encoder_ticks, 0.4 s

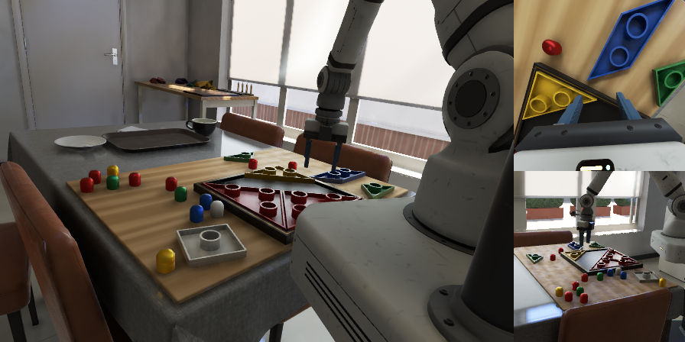R joints 7 37 114 0 29 24, 542 -60 71, 1 0 -100, -53 -85 0, 63. Torso joints 484. Camera -200 398 321, 89 -33 -32, -32 -94 9
2130,2472,3342,2051,2374,2326,63,484

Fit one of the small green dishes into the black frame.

2270,2451,3390,2054,2352,2312,48,484
